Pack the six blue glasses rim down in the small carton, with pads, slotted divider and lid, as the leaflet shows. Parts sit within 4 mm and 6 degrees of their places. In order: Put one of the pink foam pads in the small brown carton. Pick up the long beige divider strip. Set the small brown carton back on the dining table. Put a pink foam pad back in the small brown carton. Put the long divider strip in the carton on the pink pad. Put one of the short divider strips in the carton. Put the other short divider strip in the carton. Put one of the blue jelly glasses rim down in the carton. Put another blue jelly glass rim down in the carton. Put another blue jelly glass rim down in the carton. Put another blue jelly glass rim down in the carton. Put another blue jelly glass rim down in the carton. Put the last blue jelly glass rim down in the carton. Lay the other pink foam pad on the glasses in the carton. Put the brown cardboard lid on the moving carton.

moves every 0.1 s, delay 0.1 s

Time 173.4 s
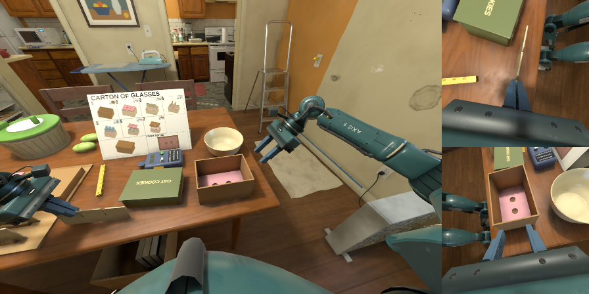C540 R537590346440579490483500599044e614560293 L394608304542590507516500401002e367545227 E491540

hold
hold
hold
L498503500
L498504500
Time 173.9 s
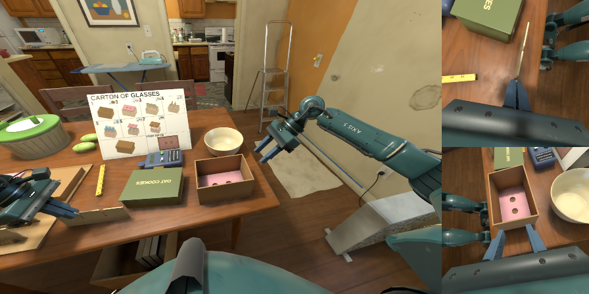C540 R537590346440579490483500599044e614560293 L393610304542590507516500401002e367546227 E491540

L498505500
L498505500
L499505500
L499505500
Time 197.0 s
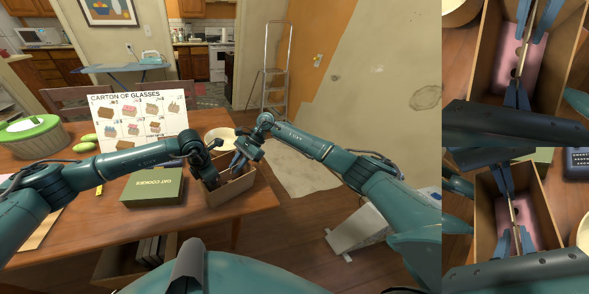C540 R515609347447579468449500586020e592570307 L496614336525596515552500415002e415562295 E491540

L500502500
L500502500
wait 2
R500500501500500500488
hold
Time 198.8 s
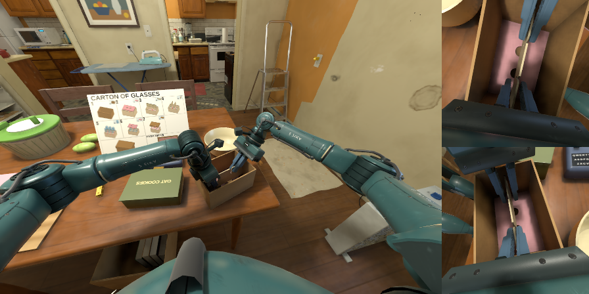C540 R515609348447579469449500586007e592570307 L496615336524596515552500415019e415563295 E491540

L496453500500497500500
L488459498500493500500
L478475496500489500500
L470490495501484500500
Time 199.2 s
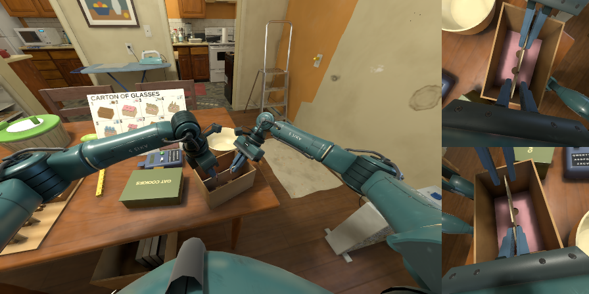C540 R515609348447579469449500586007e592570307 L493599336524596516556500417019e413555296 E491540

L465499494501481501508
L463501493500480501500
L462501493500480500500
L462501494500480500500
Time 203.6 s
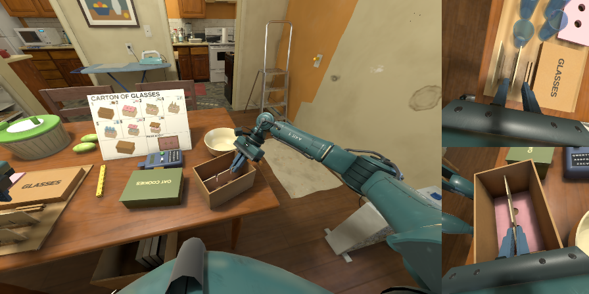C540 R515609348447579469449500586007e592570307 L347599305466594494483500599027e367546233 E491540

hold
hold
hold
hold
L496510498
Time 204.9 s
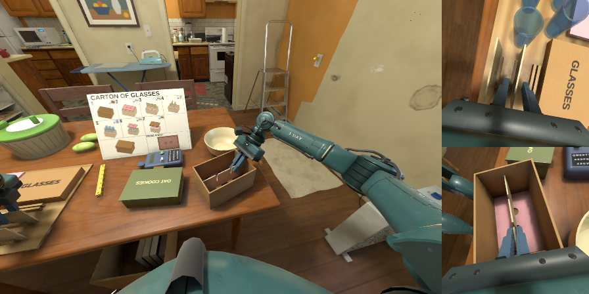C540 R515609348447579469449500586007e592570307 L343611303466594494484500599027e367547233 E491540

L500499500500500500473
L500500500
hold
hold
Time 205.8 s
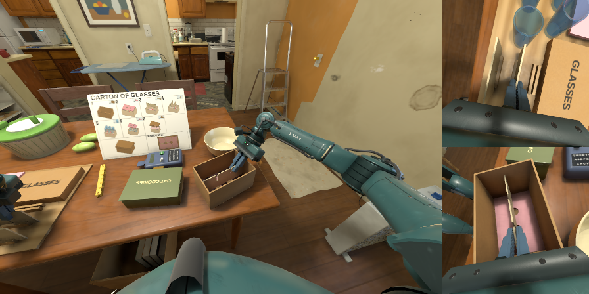C540 R515609348447579469449500586007e592570307 L343611304466594494484500599002e367547233 E491540

L500453500
L500442499
L502446500
L512453502499501500500
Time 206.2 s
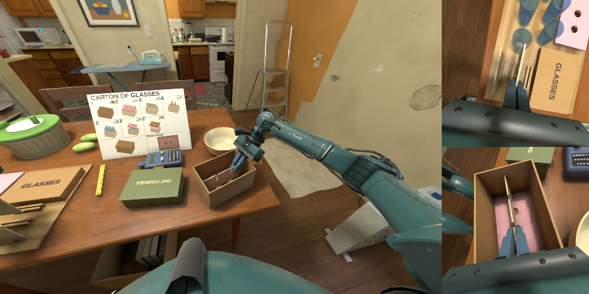C540 R515609348447579469449500586007e592570307 L343593304466594495484500599002e367544232 E491540

L525462505499504500500
L539478508500506500500
L549491511500507500500
L554497512500507500500
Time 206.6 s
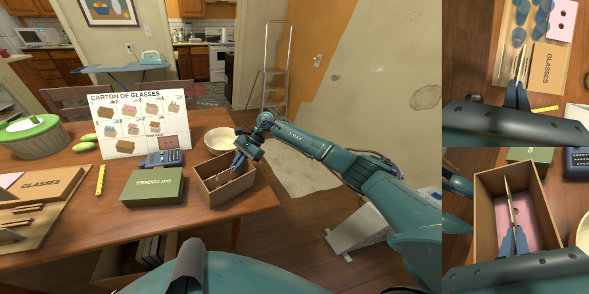C540 R515609348447579469449500586007e592570307 L356579306466594497490500600002e367542234 E491540

L554498512500508500500
L554498511500508499500
L555498511499508499500
L555497512500508500500e508496531
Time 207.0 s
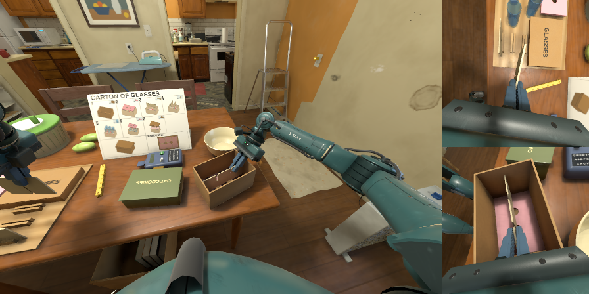C540 R515609348447579469449500586007e592570307 L379578311466594501502500600002e368544242 E491540

L555497512500508500500e508485531
Re500500500 L554497511500508500500e511480532
L554497511500508500500e514479533
L555497512500508499500e518476535
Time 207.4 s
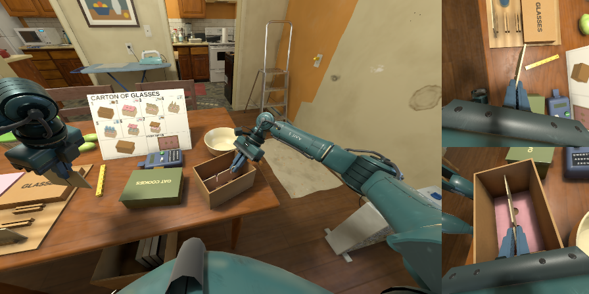C540 R515609348447579468449500586007e592570307 L403577316465594505514500599002e373540256 E491540

L554497512500507499500e522472535
L554497512500508500500e526471535
L555497511500508500500e531468534
L555497511500508499500e536467532
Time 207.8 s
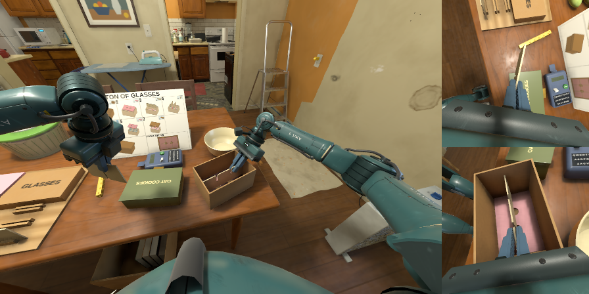C540 R515609348447579469449500586007e592570307 L427576320466594509525500597002e382528271 E491540

L554497511500508499500e538474530
L554497512500508500500e539487531
L555497512500508500500e541494530
L555498511500508499500
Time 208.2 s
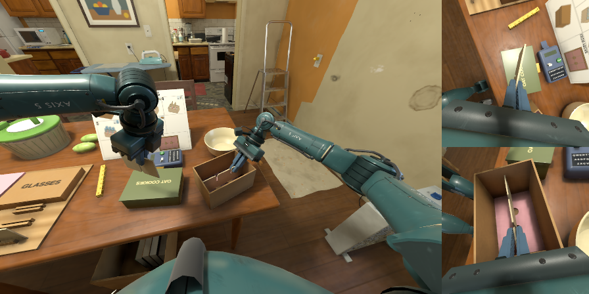C540 R515609348447579469449500586007e592570307 L450575325467594512536501593002e398518285 E491540

L555497511500508499500
L555498511500508500500
L555500511501508500500
L554506511501508500500
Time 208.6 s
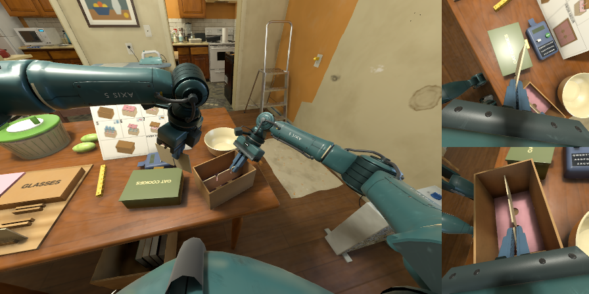C540 R515609348447579469449500586007e592570307 L474574330469594515547501588002e418517295 E491540

L552513511500508499500
L550521511500508499500
L545525510501508499500
L530519507501506500500
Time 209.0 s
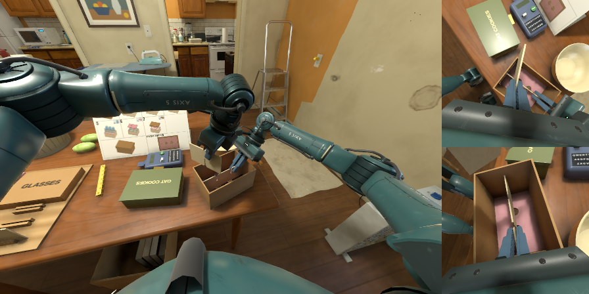C540 R515609348447579469449500586007e592570307 L496580334471594519557501582002e438520301 E491540

L514510503
L504503502
hold
hold
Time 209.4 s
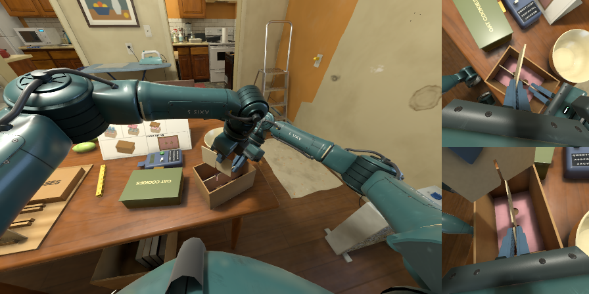C540 R515609348447579469449500586007e592570307 L502584336472594521560500580002e446523302 E491540

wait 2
L501507501
L502512501
L501514501
L500512500500502500500
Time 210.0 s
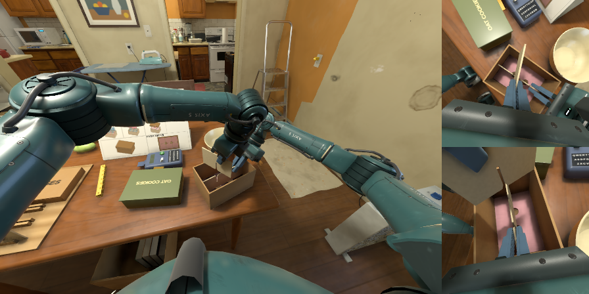C540 R515609348447579469449500586007e592570307 L502587336472594521560500580002e447525302 E491540

L499509499500508500500
L499506499500514500500
L498504499500516500500
L498504499500517500500
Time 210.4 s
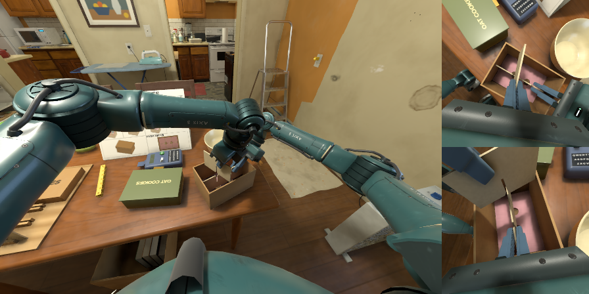C540 R515609348447579469449500586007e592570307 L502591336474594524568500573002e445526303 E491540

L498503498500517500500
L498504498499516500500
L499507499499510500500
L499510500
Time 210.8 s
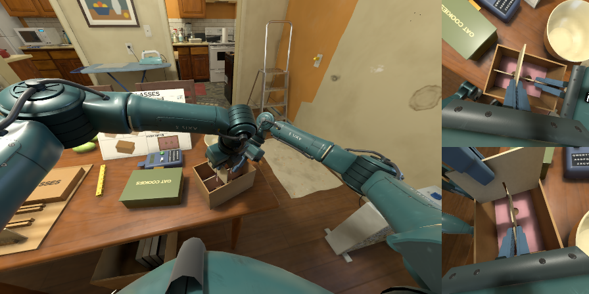C540 R515609348447579469449500586007e592570307 L501592335481594529584500554002e440526303 E491540

L500511500
L501511500
hold
L500502500
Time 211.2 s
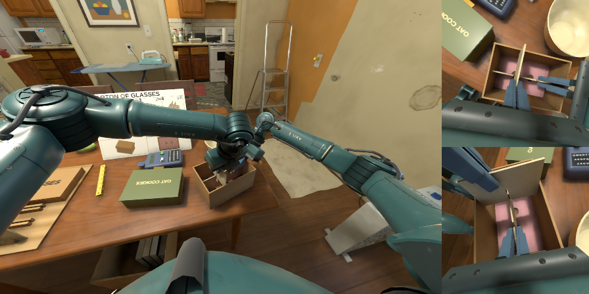C540 R515609348447579469449500586007e592570307 L501597335482594529586500552002e440529303 E491540

hold
hold
L500511500
L500522500
L500527500
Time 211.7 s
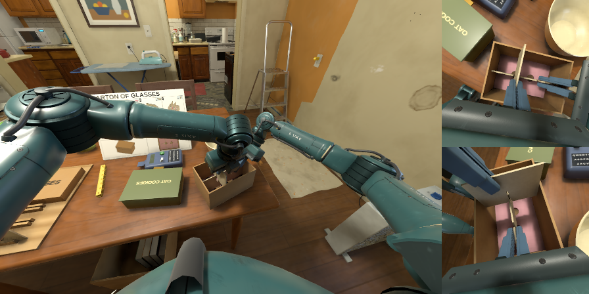C540 R515609348447579469449500586007e592570307 L501599335482594529585501552002e440530303 E491540

L500525500
L500520500
L500514500
L500507501
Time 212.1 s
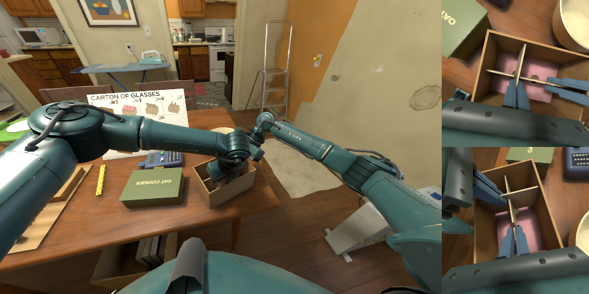C540 R515609348447579469449500586007e592570307 L501610335482594529585501552002e441536304 E491540

hold
hold
R500500500500500500512 L500500499500500500517
hold
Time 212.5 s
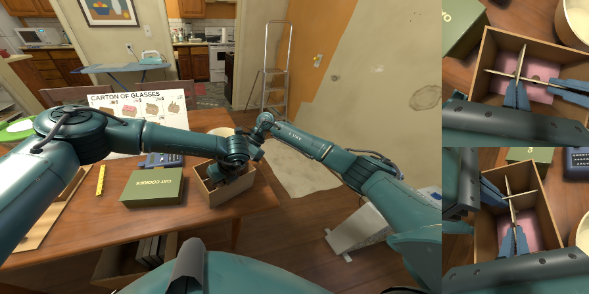C540 R515609348447579469449500586007e592570307 L501611335482594529585501552002e441537304 E491540

L500500500
hold
R501497500 L500497500
R508479504 L500478500
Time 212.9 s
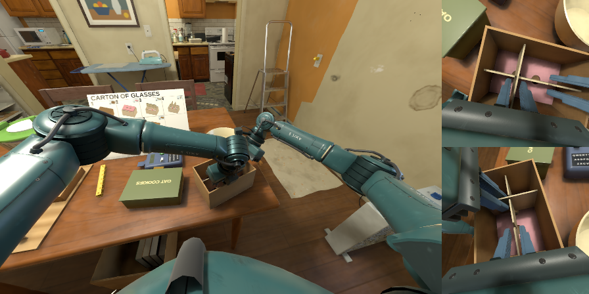C540 R515609347447579469449500586019e592570307 L501611335482594529585501552019e441537304 E491540

R515461508500501500500 L497460499500501500500
R518463507500507499500 L481464495501507500500
R517478503499514498500 L463482491500513500500e455482491
R517488500499518497500 L452494489500516500500e444487486
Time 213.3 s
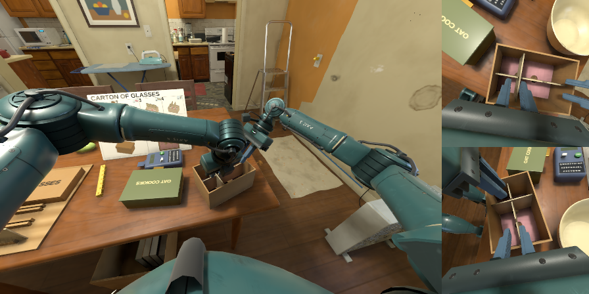C540 R521596350446579472455500589019e595565307 L496599333484594531589500546019e436530303 E491540

R518490500499519497540 L449499487500517500508e441493481
R518491499499520497540 L448501486499517500500e440496475
R518492499499520497540 L448501487499517500500
R518491499499519497534 L449501487499517500500
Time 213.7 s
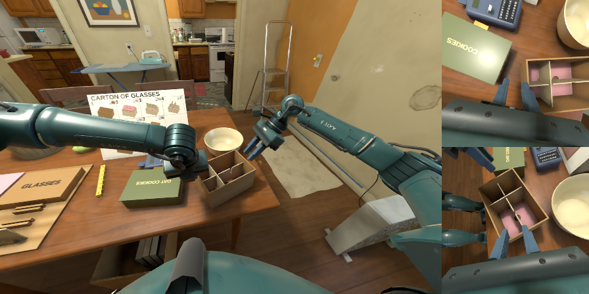C540 R528592349444582487482503598033e606562301 L474598328493594534597500522027e411526295 E491540

R519491499499519498500 L449501486499517501500
R519491499499519498500 L449501486500517501500e450502453
R519491499499520497500 L449501487500517500500e454502447
R519491499499520497500 L449501486499517500500
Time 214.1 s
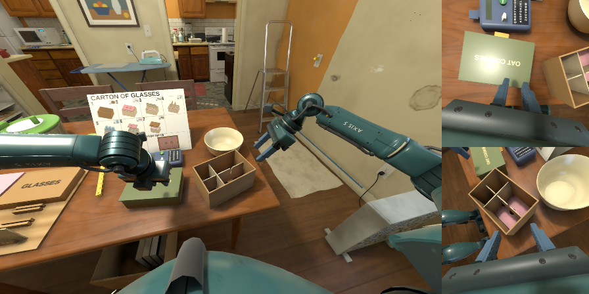C540 R537588349445583502511504599062e615558294 L452598322501594535600500497027e388527278 E491540

R520491499499519497500 L449501486499518500500
R520491499499519497500 L449501486499518500500
R520491499499519497500 L449501486500517501500
R520491499499519497500 L449501486500517501500
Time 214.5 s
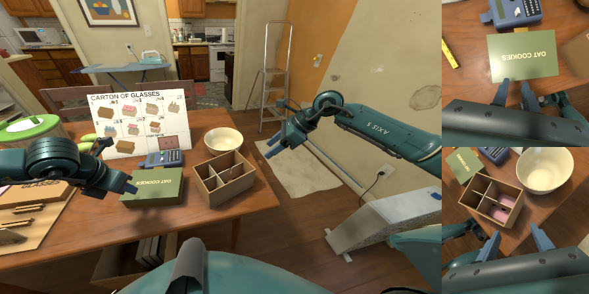C540 R545584348452586517540505592062e621554287 L430598317510594533596499471027e372531252 E491540

R520491499499519497500 L449501485499518500500
R520491498499520497500 L448500485499518500500
R520491498499520498500 L449500486500518500500
R521491498499519498500 L449501486500518500500
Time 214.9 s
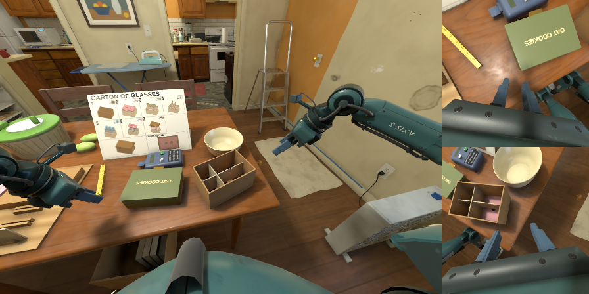C540 R553580347462588528565504576062e625550281 L408598311518594529586500448027e367538229 E491540

R521492498499519497500 L449501485500518501500
R521491498499519497500 L449500485500518501500
R520491497499520497500 L449500486500518500500
R521491497498520497500 L449501486500518500500
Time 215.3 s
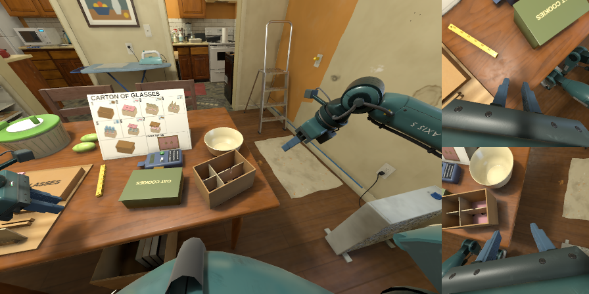C540 R563576346474589537584502555062e628546276 L386598304525594524570500428027e367541217 E491540

R520492498498518497500 L449501485500518500500
R513495499499511498500 L449500485500518501500
R504498499500504499500 L448500486500518501500
R500500500 L448501486500518500500
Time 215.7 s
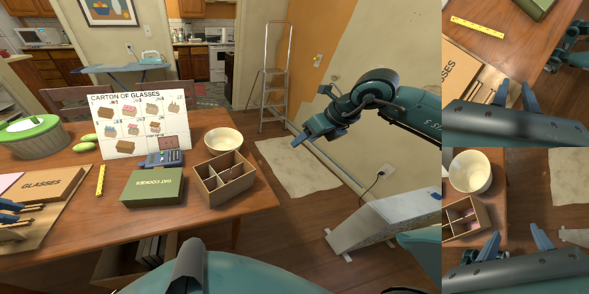C540 R569574345485591540594500535062e629545274 L361599297531594516546500411027e367541218 E491540

L449501486500518500500
Re501500500 L449501486500518501500e499491527
L451501487500517501500e501491533
Re500497500 L466500491500512501500e502494526
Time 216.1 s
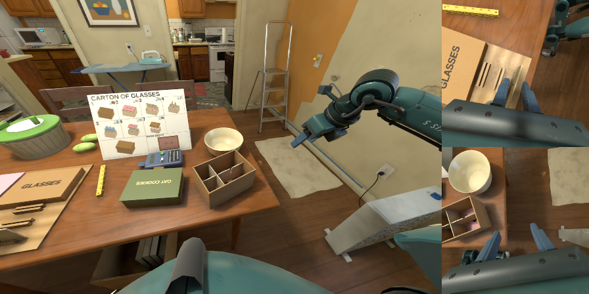C540 R569574345485591540593500536062e629545274 L342600292534594509524500403027e367540225 E491540

L484500496500506501500e501497514
L494500499
hold
hold
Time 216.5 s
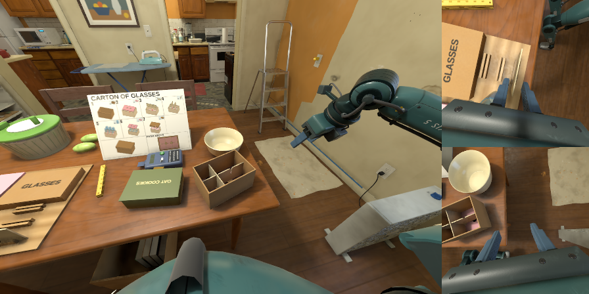C540 R569574345485591540593500536062e629544274 L335599290534594506516500401027e367538233 E491540

hold
hold
L502510500
L503520499
L503522499
